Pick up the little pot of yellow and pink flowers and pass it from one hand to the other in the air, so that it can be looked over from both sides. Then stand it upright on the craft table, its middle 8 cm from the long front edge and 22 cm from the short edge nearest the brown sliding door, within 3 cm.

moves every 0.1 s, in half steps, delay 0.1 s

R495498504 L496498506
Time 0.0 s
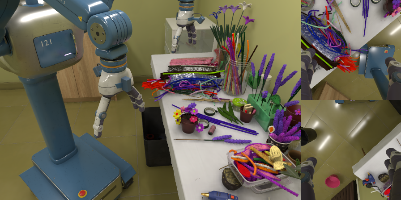C533 R478588364500600499566501575126t500425646i512574647m488574647e410503410 L536580482501600500434500425126t500575645i512426647m488426647e475497538

R498502507 L495502510
R498516507e522556465 L497516509e518516452
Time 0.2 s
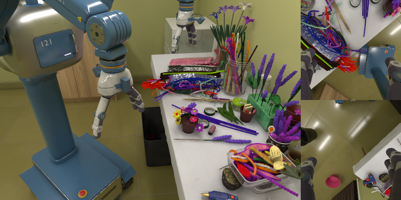C533 R478588364500600500566500575126t500425646i512574647m488574647e410503410 L536580482501600500434500425126t500575645i512426647m488426647e475498539

R497534505e521574466 L496536508e519534450
R497548505e521584466 L496548506e519544450
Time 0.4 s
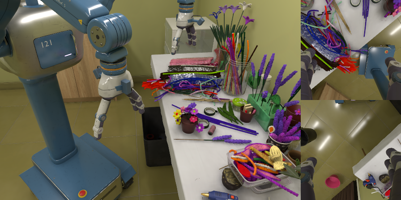C533 R478592365500600500566500575126t500425646i512574647m488574647e410506410 L536584483501600500434500425126t500575645i512426647m488426647e475501538

R497552503e522582465 L496550506e520544451
R497546505e521580466 L496544506e520542451
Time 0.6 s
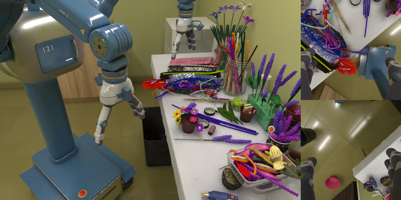C533 R478596364500600500566500575126t500425646i512574647m488574647e410509410 L536588482501600500434500425126t500575645i512426647m488426647e475504538

R496536506e519580469 L494538508e516540451
R497520505e517570469 L496522508e514532451
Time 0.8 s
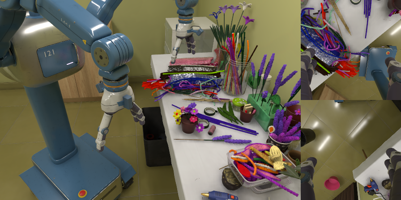C533 R478602365500600500566500575126t500425646i512574647m488574647e410516410 L536593482501600500434500425126t500575645i512426647m488426647e475510538

hold
L496498506
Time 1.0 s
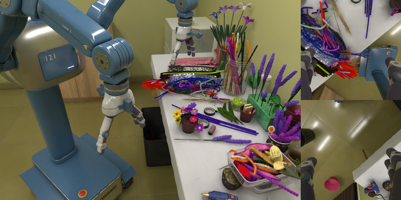C533 R478603365500600500566500575126t500425646i512574647m488574647e410518410 L537595483501600500434500425126t500575645i512426647m488426647e475513538

hold
hold
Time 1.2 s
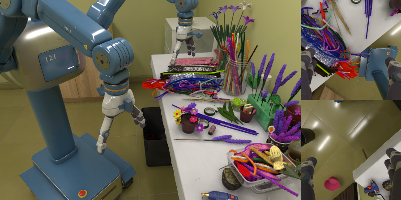C533 R478603364500600500566500575126t500425646i512574647m488574647e410518410 L536594482501600500434500425126t500575645i512426647m488426647e475512538

R496500506
L495500504
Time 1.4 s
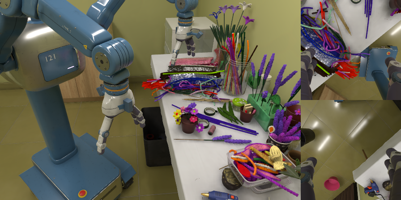C533 R478603364500600500566500575126t500425646i512574647m488574647e410518410 L536595483501600500434500425126t500575645i512426647m488426647e475512538

L492502496497502499500
L489504480492504496500
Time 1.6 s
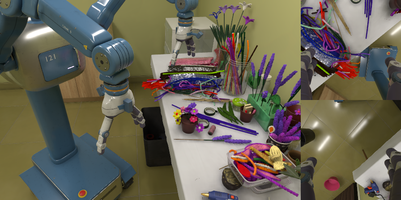C533 R478603365500600500566500575126t500425646i512574647m488574647e410518410 L536595482501600499434500425126t500575645i512426647m488426647e475512538

L486508458485508492500
L482512438480510490500
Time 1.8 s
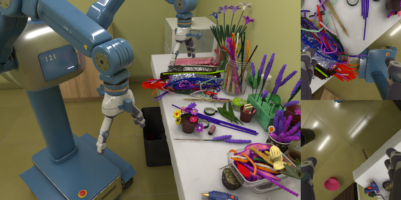C533 R478603365500600500566500575126t500425646i512574647m488574647e410518410 L535596477503600495432498427126t500575645i512426647m488426647e474511537

L477516421475512487500
L469518411472514484500
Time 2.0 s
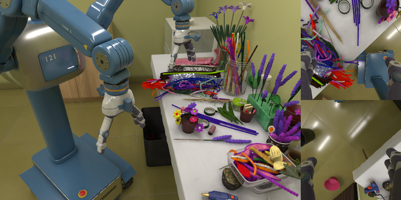C533 R478603365500600500566500575126t500425646i512574647m488574647e410518410 L534597469507599486429496430126t500575645i512426647m488426647e473509533

L465518404469514481500
L461518405466510479500
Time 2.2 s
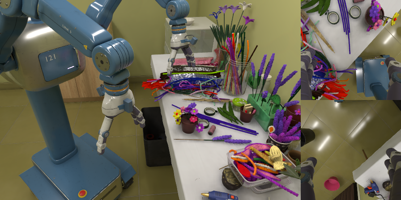C533 R478603365500600500566500575126t500425646i512574647m488574647e410518410 L531599458513596476425494434126t500575645i512426647m488426647e471506529

L459516412465508478500
L458514423465504476500
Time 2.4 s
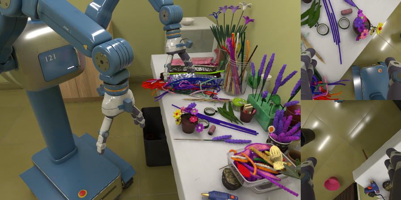C533 R478603365500600500566500575126t500425646i512574647m488574647e410518410 L528601450517593468423492437126t500575645i512426647m488426647e470505527

L463510438466502473500
L469508457471500474500
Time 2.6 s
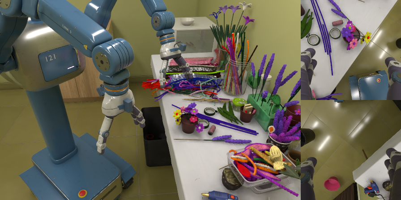C533 R478603365500600500566500575126t500425646i512574647m488574647e410518410 L524602442525587457422492439126t500575645i512426647m488426647e467502522

L472502465471498467500
L481500487478492465500
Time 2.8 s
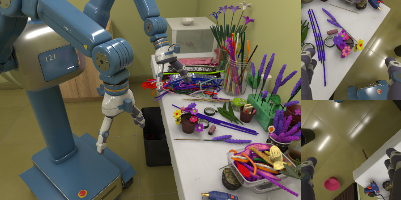C533 R478603365500600500566501575126t500425646i512574647m488574647e410518410 L521602434535577447421494439126t500575645i512426647m488426647e462499513

L489500510485486467500
L493496519488486475500
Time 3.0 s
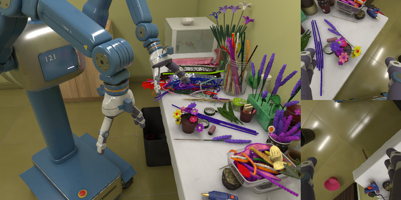C533 R478603364500600500566500575126t500425646i512574647m488574647e410518410 L520603434547570446424501435126t500575645i512426647m488426647e459498509

L495494516491490478500
L496494514494492481500
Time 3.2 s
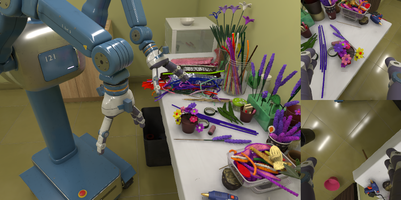C533 R478603365500600500566500575126t500425646i512574647m488574647e410518410 L520602435553565445426503433126t500575645i512426647m488426647e458498508

L497496509498496486500
L498496507499498492500
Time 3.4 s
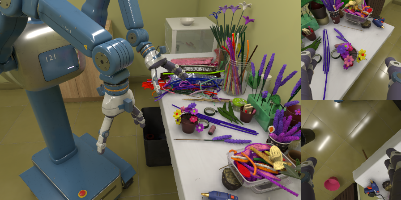C533 R478603364500600500566500575126t500425646i512574647m488574647e410518410 L520602436559560446428508431126t500575645i512426647m488426647e456497505

hold
hold
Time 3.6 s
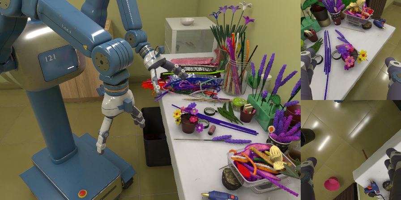C533 R478603365500600500566500575126t500425646i512574647m488574647e410518410 L520602436560559446429509431126t500575645i512426647m488426647e456497504

hold
hold
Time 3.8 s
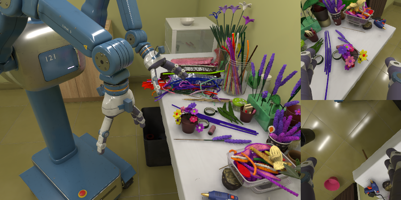C533 R478603365500600500566500575126t500425646i512574647m488574647e410518410 L520602436560559446429509431126t500575645i512426647m488426647e456497504

hold
L497496505
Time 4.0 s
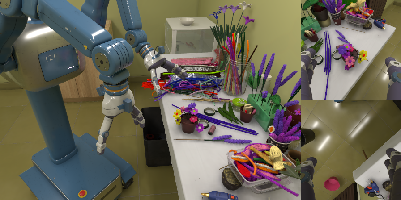C533 R478603365500600500566500575126t500425646i512574647m488574647e410518410 L520602436560559446429509431126t500575645i512426647m488426647e456497504

L496496508
L498496507
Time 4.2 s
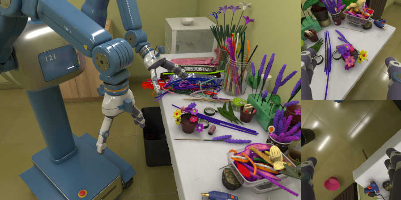C533 R478603365500600500566500575126t500425646i512574647m488574647e410518410 L520601436560559446429509431126t500575645i512426647m488426647e456497504

hold
hold
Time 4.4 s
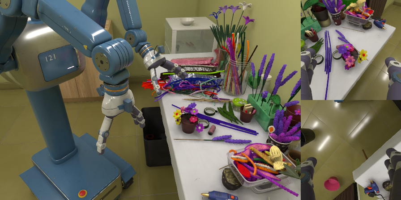C533 R478603365500600500566500575126t500425646i512574647m488574647e410518410 L520601436560559446429509431126t500575645i512426647m488426647e456497505

hold
L499522515504492505500t500492500i500508500m500508500
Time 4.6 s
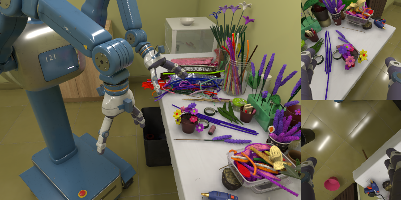C533 R478603365500600500566500575126t500425646i512574647m488574647e410518410 L520601436560559446429509431126t500575645i512426647m488426647e456497505

L497548528507486510500t500488500i500512500m500512500
L497572535511484513500t500489500i500511500m500511500
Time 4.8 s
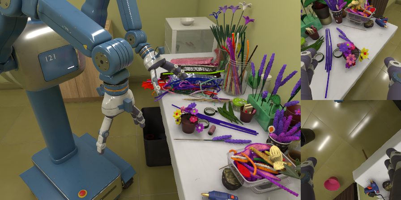C533 R478603365500600500566500575126t500425646i512574647m488574647e410518410 L520606439560563450432508428118t500568646i512433647m488433647e458498502

L497584537511484513500t500491500i500511500m500511500
L498592532504490507500t500493500i500511500m500511500
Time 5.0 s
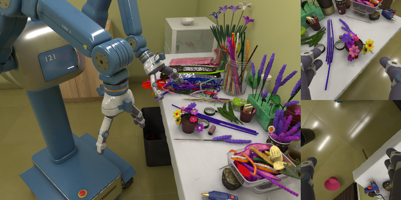C533 R478603365500600500566500575126t500425646i512574647m488574647e410518410 L519615442559567456435508424107t500563646i512439647m488439647e463501499

L498594526496496499500t500494500i500511500m500511500
L499588515484500490500t500494500i500511500m500511500
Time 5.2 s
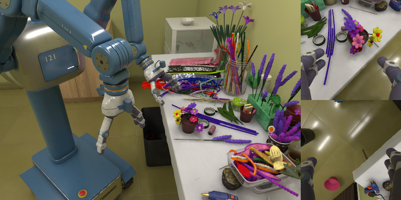C533 R478603364500600500566500575126t500425646i512574647m488574647e410518410 L519625445560567456436507423095t500558646i512446647m488446647e473508496

L499574504476502485500t500494500i500504500m500504500
L497556499472502480500t500493500i500504500m500504500
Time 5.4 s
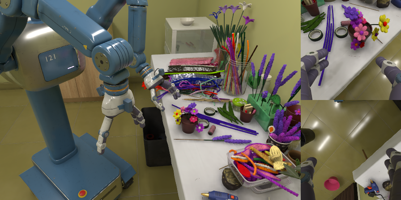C533 R478603365500600500566500575126t500425646i512574647m488574647e410518410 L520631445562563453437505423088t500556646i512451647m488451647e478513495

L497540497472502478500t500492500i500504500m500504500
L497526499473502475500t500500499i500503500m500503500
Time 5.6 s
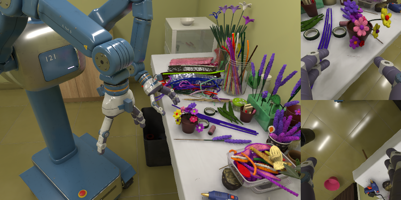C533 R478603365500600500566500575126t500425646i512574647m488574647e410518410 L519637444567550445436501423081t500551646i512452647m488452647e489528489

L499518498475502474500t500488499i500513499m500513499
L501512497477502474500t500498500i500501500m500501500
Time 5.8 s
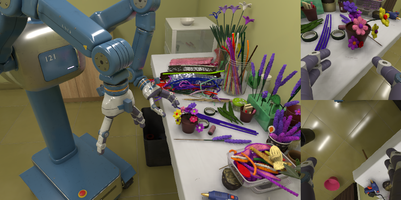C533 R478603365500600500566500575126t500425646i512574647m488574647e410518410 L520639444570540441436500423076t500549646i512456647m488456647e492536485

L503508497476502472500i500501500m500501500
L504504499480502477500t500502500i500495500m500495500
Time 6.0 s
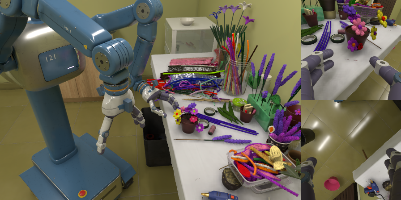C533 R478603365500600500566500575126t500425646i512574647m488574647e410518410 L520640443572531438435500424069t500545646i512459647m488459647e493541483

L501502502486502482500
Li500498500m500498500
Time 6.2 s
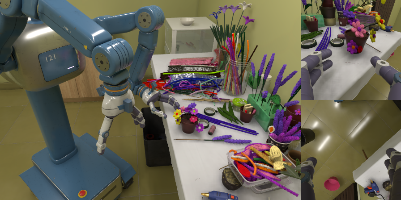C533 R478603364500600500566500575126t500425646i512574647m488574647e410518410 L521640442574521436435500424073t500547646i512456647m488456647e495548480

L499500504497500497500
L499498503
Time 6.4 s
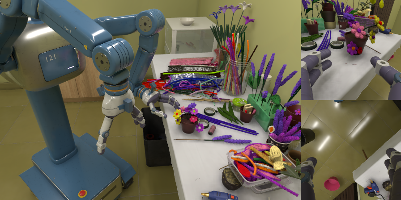C533 R478603365500600500566500575126t500425646i512574647m488574647e410518410 L521640443574518436435500424074t500546646i512455647m488455647e496551479

hold
L500500500
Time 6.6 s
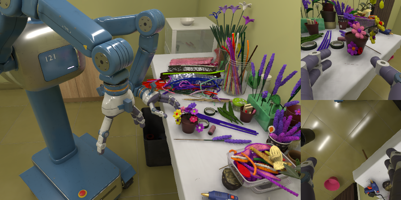C533 R478603365500600500566500575126t500425646i512574647m488574647e410518410 L521640442575518436435500424074t500546646i512455647m488455647e496551479

L514504479
L528508455499500498500
